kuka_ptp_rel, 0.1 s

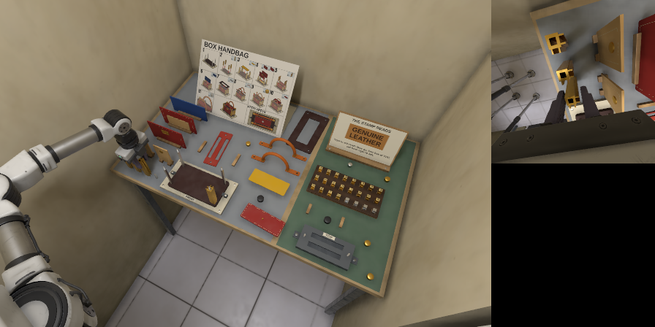R joints -84 100 104 89 80 77 -104, 662 373 86, 0 -1 -100, 98 21 0, 29. Torso joints 673. Base. Camera 451 -348 1007, 40 37 -84, 63 -78 -4

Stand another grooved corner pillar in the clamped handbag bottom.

GRIP(0.4)
